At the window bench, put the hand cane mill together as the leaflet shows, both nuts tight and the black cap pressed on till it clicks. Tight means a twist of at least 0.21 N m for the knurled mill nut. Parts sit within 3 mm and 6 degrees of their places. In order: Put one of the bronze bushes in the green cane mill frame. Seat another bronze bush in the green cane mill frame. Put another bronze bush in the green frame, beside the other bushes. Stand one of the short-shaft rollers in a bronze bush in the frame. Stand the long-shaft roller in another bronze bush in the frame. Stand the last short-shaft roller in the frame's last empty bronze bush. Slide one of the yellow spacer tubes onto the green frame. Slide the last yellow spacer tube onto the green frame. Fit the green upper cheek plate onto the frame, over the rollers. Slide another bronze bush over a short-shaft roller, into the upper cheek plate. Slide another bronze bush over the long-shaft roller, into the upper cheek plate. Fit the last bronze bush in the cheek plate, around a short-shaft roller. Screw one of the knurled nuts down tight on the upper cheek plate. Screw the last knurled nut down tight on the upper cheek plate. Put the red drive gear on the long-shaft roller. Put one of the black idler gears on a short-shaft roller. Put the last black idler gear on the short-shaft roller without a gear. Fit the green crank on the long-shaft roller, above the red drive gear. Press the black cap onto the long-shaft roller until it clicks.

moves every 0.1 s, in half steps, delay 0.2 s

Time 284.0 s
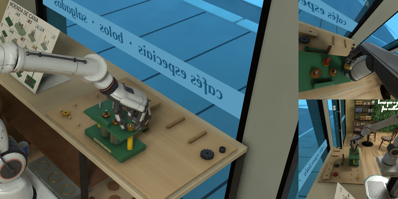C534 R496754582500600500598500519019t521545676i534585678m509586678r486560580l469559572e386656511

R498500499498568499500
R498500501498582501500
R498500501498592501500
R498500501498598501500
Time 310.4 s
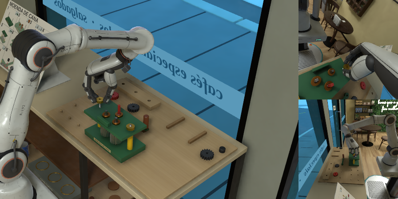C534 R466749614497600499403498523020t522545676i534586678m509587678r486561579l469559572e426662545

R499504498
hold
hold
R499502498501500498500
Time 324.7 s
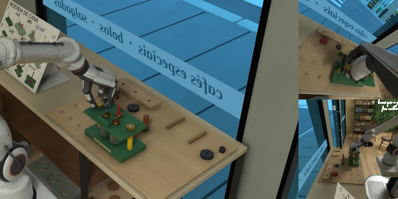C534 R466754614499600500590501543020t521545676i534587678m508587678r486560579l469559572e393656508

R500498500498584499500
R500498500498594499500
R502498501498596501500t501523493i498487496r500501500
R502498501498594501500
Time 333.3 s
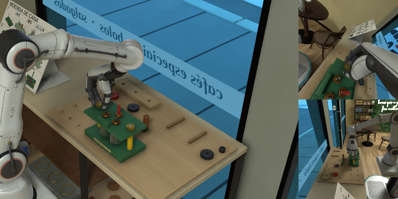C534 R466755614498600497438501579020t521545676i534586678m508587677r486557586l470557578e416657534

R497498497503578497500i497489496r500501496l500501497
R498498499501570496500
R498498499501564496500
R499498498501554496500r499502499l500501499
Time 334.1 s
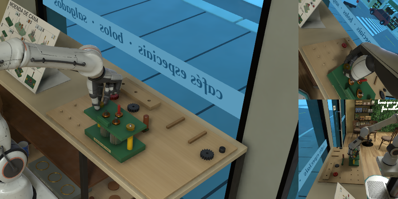C534 R466755614498600499537502593020t520545676i534586678m508587677r486560580l469559573e391655513

R498498499499536498500
R500498500499536498500
R500498500498536499500
R499498498500534500500
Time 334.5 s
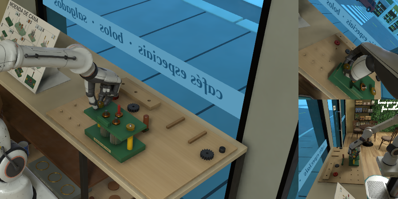C534 R466755614499600499561501579020t520545676i534586678m508587677r486561580l469559573e389656509

R501498498499534498500
R500498500499536498500
R500498500498538499500
R500498500498542499500
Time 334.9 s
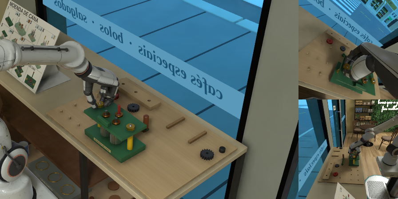C534 R466754614499600499580501560020t521545676i534586678m508587677r486561580l469559573e390656507

R500498500498548499500
R501498498498560499500
R501498498498572499500
R500498500498584499500
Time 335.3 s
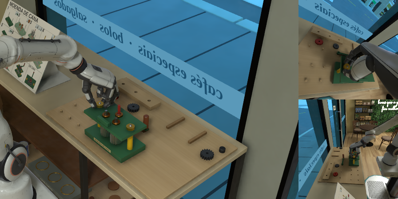C534 R466754614500600500596500529020t521545676i534587678m508587677r486561580l469559573e394656510

R500498500498596501500
R502498501496598501500
R502498501496594501500
R502498499498594501500
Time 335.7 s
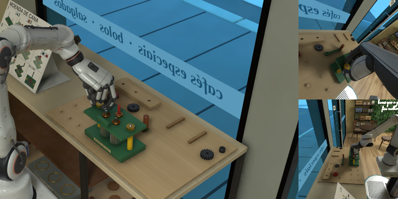C534 R466754614501600501594500465020t521545676i534587678m508587677r486561580l469559573e401655525

R501498498499594502500
R501498498499596504500
R501498496499598504500
R501498496499602504500
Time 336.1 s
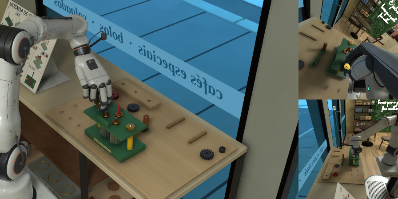C534 R466754614502600500548499412020t521545676i534587678m508587677r486561580l469559573e408659546

R501498496499600502500
R501498496499600502500
R499498496501600502500
R499498496501600502500
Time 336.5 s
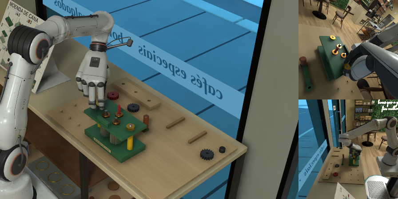C534 R466754614502600499484499401020t521545676i534586678m508587677r486561580l469559573e419665559

R499498496501598502500
R499498496503584503500
R499498496503566503500
R499498498503538503500
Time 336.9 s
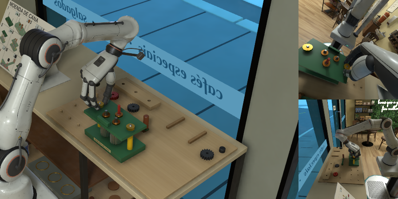C534 R466754614502600497417500445020t520545676i534586678m508587677r486561580l469559573e427668559

hold
hold
Rt503519494i498489497m500492497
R499496498t501507498i499496499m500497499
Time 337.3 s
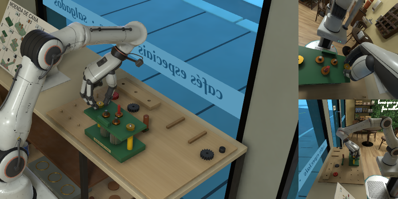C534 R466754614501600498406500465020t519545676i534586678m508587677r486561580l469559573e429667556

Rt500499500i500501500m500501500
Rm500501500
Rt500499500i500502500m500502500
R499496498500496500500t500499500i500502500m500502500
R499490498500468500500t500496500i500506500m500505500r500499501l500499501
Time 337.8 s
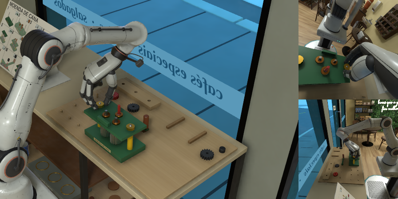C534 R466754614500600498406499465024t520543677i534588678m508589678r486561580l469559573e429667555

R498486499500436500500t501494500i500507500m500505500r500496504l501497504
R498486499500416500500t501496500i500505500r500496506l501497508
R498490499500406500500t501498500m501502500r500498508l500499506
R499494498498402499500t501500500l501500503
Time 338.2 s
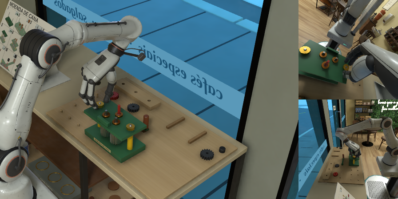C534 R466752614500600499422500438035t520538677i534594678m508594678r486558582l469557575e428668558

R499496498497402497500r500500503l501500502
R499498498497402497500r500500503l501500502
R499498498499402498500r500500503l500500502
R501496498499402498500r500500503l500500503
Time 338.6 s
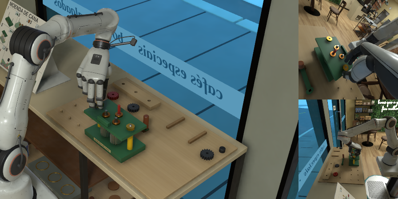C534 R466751614500600500484500401037t521537677i534595678m509595678r486557589l470556581e420666559

R499496498499402498500r500500503
R499496498501402498500
R499496498500402500500l501499501
R499496498501402498500
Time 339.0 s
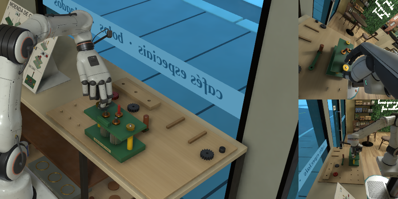C534 R466751614500600499546499411037t521537677i534595678m509595678r486557593l469556584e410660549

R499496496502402499500
R499496496502402499500
R499498498502402499500
R497498497504410499500
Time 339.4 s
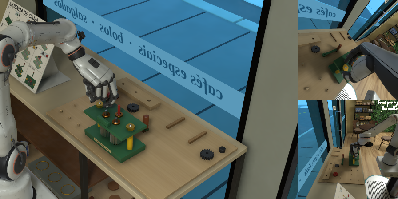C534 R466751614499600498596500474037t521537677i534595678m509595678r486557594l470555585e402655528

R499498498504420499500
R499496498504430499500
R501498498504440499500
R501496496504448499500
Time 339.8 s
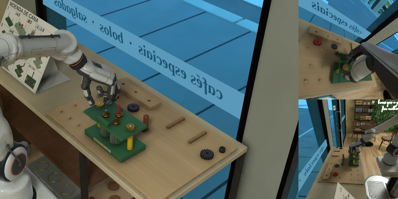C534 R466751614499600498593502538037t521537677i534595678m509595678r486557594l470555585e394655511

R501496496504454499500
R501498498502460501500
R502500499502462501500
R502498499502462501500
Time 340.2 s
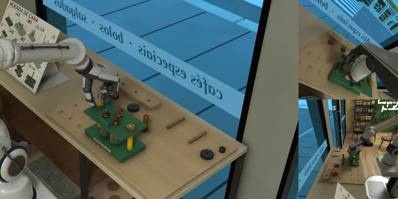C534 R466751614500600498572502570037t521537677i534595678m509595678r486557594l470555585e389657506

R502498499502464501500
R501500498502462501500
R501500498502460501500
R502498499502458501500
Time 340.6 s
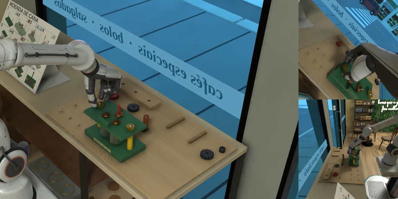C534 R466751614500600498552502585037t521537677i534595678m509595678r486557594l470555585e389656509

R502498501501452502500
R500500500501448502500
R502500501501442502500
R501500498501436502500
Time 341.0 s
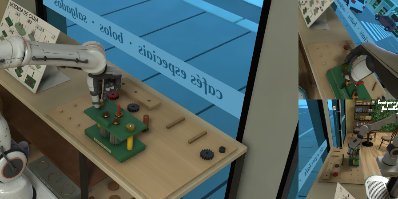C534 R466751614500600498516502599037t521537677i534595678m509595678r486557594l470555585e391655514

R502502499501426502500
R502502499499418504500
R502504499499410504500
R501508498499408504500
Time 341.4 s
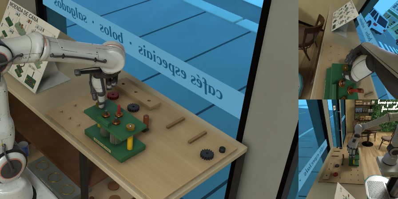C534 R466751614501600499465501594037t521537677i534595678m509595678r486557594l470555585e401655523

R501510498497406503500
R500510500497418503500
R500508500497444503500
R501506498497464503500
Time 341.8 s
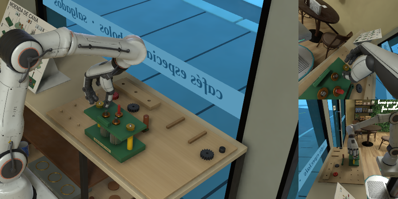C534 R466753614501600500414501550037t521537677i534595678m509595678r486557594l470555585e418658537

R501504498498476501500
R501502498498484501500
R499500498498492499500
R499498498498498499500
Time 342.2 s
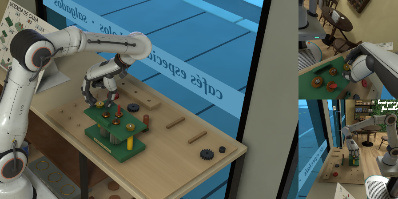C534 R466754614500600500403500526037t521537677i534595678m509595678r486557594l470555585e425661544

hold
hold
R499502498t500503500i500496500m500497500
Rt500505500i500494500m500495500
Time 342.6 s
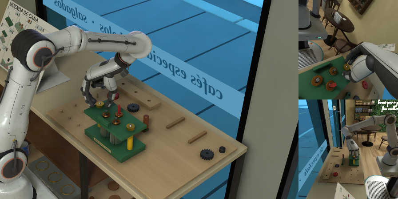C534 R466754614500600499403500524037t521537677i534595678m509595678r486557594l470555585e426662545

Ri500494500m500495500
Rt500504500i500494500m500495500
Rt500504500i500494500m500495500
Rt500499500i500493500m500495500
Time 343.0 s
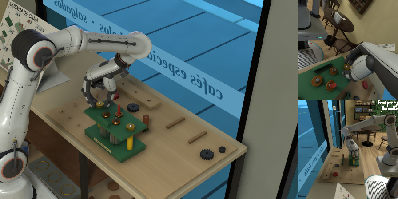C534 R466754614500600498403500524027t521542677i534589678m509590678r486557594l470555585e426662545

Rt500504499i499497499m500498499
R501500498500504500500t501514496i498493497m499495497r500500497l500501497
R501500498500530500500t502524493i498490496m499491496r500500496l501500496
R501498498500560500500t503525492i498488495m499489495r500500496l501501496
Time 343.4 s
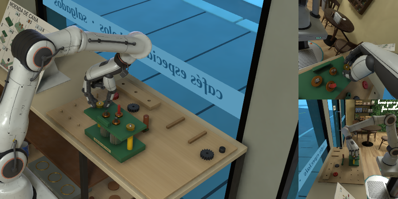C534 R466754614500600498403500524024t521542677i534586679m509588678r486557594l470555584e426662545

R499498498501582498500t503524493i498487496r500500496l501501496
R499498498502594499500i497487496m500489496r500500496l501501496
R499498498503598497500r500500496
R499498498503596497500r500501496l500501497
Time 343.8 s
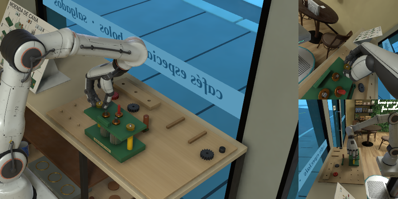C534 R466755614499600497425501566020t520545676i535585678m508586677r486557588l470557579e420659538

R499498498503588497500r499501496l500501497
R499498498503580497500
R499498498502570494500t505524493r499501497l500501497
R499498498502562494500
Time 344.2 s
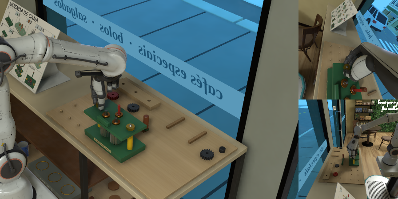C534 R466755614497600498477502597020t519544676i534585678m509587678r486558584l470558575e403655524

R499498498501554496500
R499500498499546498500t505524492r500502499l500501499
R501500498499542498500
R499500498499538498500
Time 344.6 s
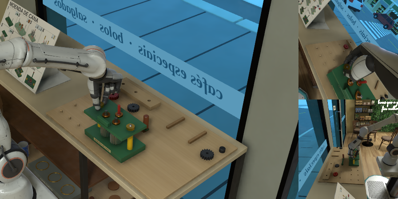C534 R465755614498600499529502596020t520545676i534585678m509587678r486558581l469559573e392655515

R499500498499536498500r499502499
R501500498499536498500
R501500498499536498500
R499500498499534498500
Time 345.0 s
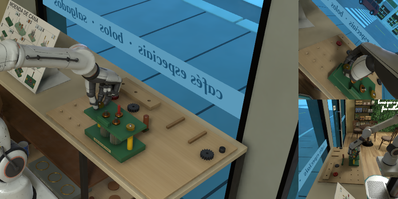C534 R466754614498600499556501583020t520545676i534585678m509587678r486561580l469560572e389656510

R499500498498534499500
R501500498498536499500
R500500500498538499500
R500500500498538499500
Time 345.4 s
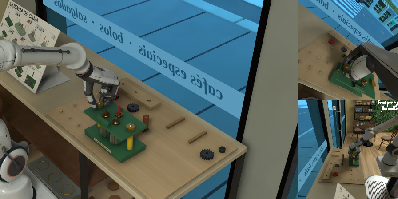C534 R466754614500600500576501566020t520545676i534585678m509587678r485561580l469560572e389656507

R501500498498542501500
R501498498498548501500
R500500500498560499500
R500500500498572499500
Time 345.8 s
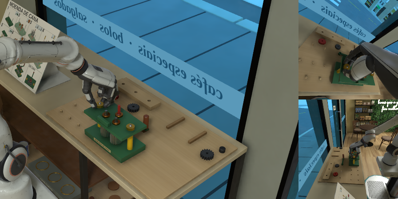C534 R466754614500600500592500539020t521545676i534585678m509587678r485561580l469560572e393656508

R500500500498584501500
R501500498498592501500
R500500500498596501500
R500498500497594503500
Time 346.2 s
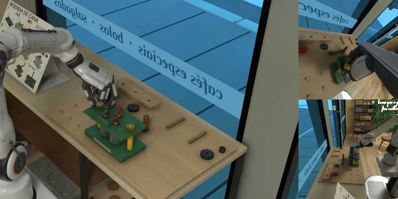C534 R466754614501600500599499483020t521545676i534585678m509587678r485561580l469560572e399655520

R501498498497594503500
R501500498499594504500
R501500498499596504500
R501500498499600504500
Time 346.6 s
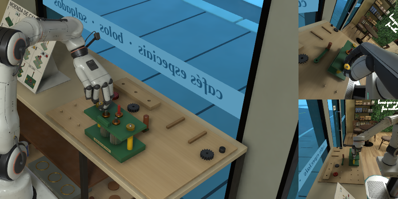C534 R466754614502600500563498422020t521545676i534585678m509587678r485561580l469560572e406657541

R501500498501600504500
R501500498501600502500
R499500498501600502500t505523493i497486495
R499500498503598503500
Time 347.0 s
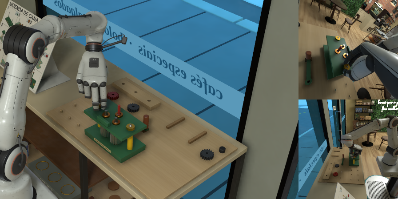C534 R466754614502600499493499400020t521545676i534585678m509587678r485561580l469560572e416664557

R499500498503598503500
R499500498503598503500
R501500498503582503500
R501500498503564503500
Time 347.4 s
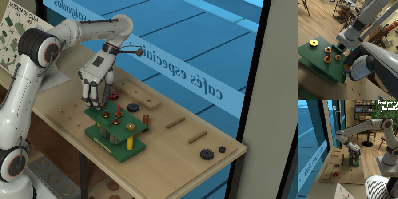C534 R466754614502600497427499432020t521545676i534585678m509586678r485561580l469560572e426668560

R499500498504538501500
hold
R498500499504502501500
hold
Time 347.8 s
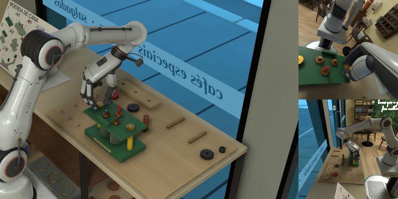C534 R466754614501600497406500465020t521545676i534585678m509586678r485561580l469560572e429667556

hold
R498498499t504519494i497489496m500491496
Rt501507498i499496499m500497499
Rt500499500i500501500m500501500
Rt500499500i500501500
Rt500499500i500502500m500502500
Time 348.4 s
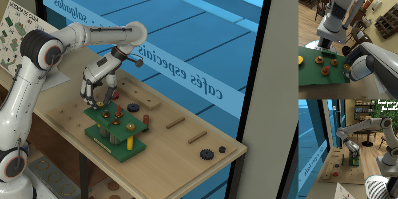C534 R466754614500600498406499466022t521543676i534586678m509587678r485561580l469560572e429667555

R501496498500494500500t500499500i500502500m500502500
R501492498500466500500t500496500i500506500m500505500r500499501l500499501
R501486498502434501500t500494500i499508500m500506500r501496504l501498505
R498486499500416500500t500496500i499506500m500505500r500497509l500498504
R498490499498406499500t500499500r500500507l501498508
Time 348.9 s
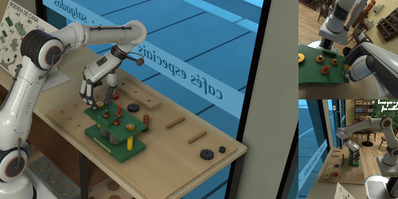C534 R466754614500600498410499456028t521541677i535590678m509590678r485561580l469559572e429667557

R498494499498402499500r500500505l500499505
R499496498499402498500r500500503l500500504
R499498498499400498500r500500503l501500502
R499498498499400498500r500500503l501500502
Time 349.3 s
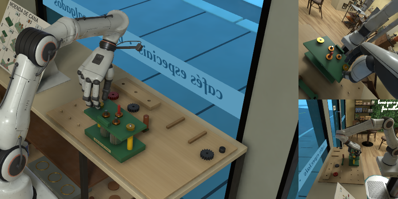C534 R466752614499600500457500410037t521537677i534595678m509595678r486558588l469556580e423667560

R499496498499402498500r500500503l501500502
R499494496499404498500l501499502
R499496498499400498500r500499502
R501496498501400498500
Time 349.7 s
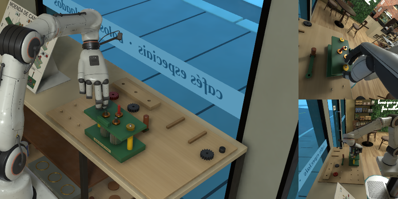C534 R466752614500600500529500404036t521538677i534595678m509595678r486558592l469557583e413661552

R499496498501402498500
R499496496502402499500
R499496498502402501500
R499496498502404499500
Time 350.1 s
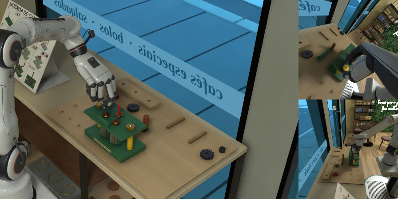C534 R466751614500600499586499449036t521538677i534595678m509595678r486557594l470556584e404656534

R499496498502410499500
R499498496504418499500
R499498496504430499500
R499496496504440499500
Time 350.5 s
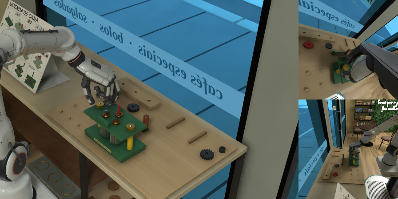C534 R466751614499600497598501518036t521538677i534595678m509595678r486557594l470556584e396655514

R501496498504448499500
R502496499504454499500
R502498499502458501500
R502498499502462501500
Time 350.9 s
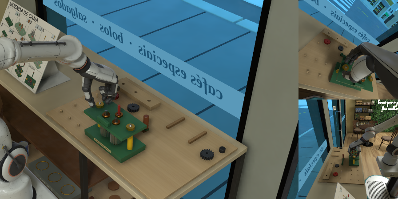C534 R466751614499600498579502561036t521538677i534595678m509595678r486557594l470556584e390656507

R501498498502464501500
R501500498502464501500
R502500499502462501500
R502500499502460501500
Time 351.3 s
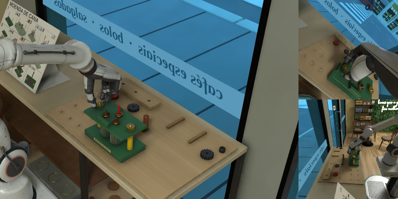C534 R466751614499600498558502581036t521538677i534595678m509595678r486557594l470556584e389656508

R501498498502456501500
R501498498502452501500
R502500499501446502500
R502500499501442502500
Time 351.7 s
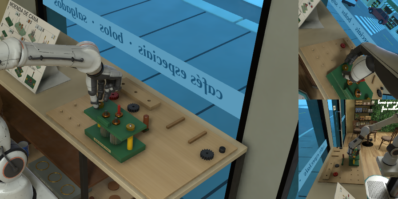C534 R465752614500600498531502595036t521538677i534595678m509595678r486557594l470556584e390656512

R502500499501436502500
R501500498501426502500
R502502501499416502500
R502504499499410502500
